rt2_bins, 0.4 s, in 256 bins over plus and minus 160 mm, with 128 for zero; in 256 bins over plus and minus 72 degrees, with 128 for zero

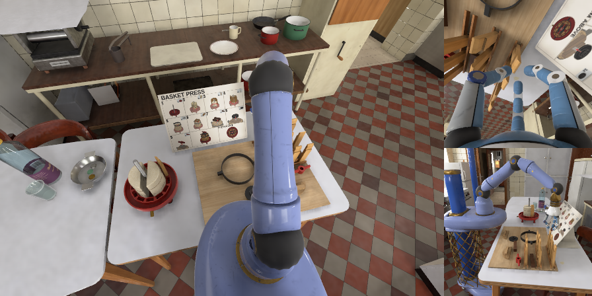R 577 -190 191, -1 0 -100, 100 0 -1, 26, tips 0 -21 146, 18 10 147, -18 11 147. Base. Head -13 54. Camera 11 134 832, 57 -13 -81, -22 -97 0

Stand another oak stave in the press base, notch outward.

0 128 127 122 128 127 128 209 128 128 128 128 128 128 128 128 128 128 128 128 128 128
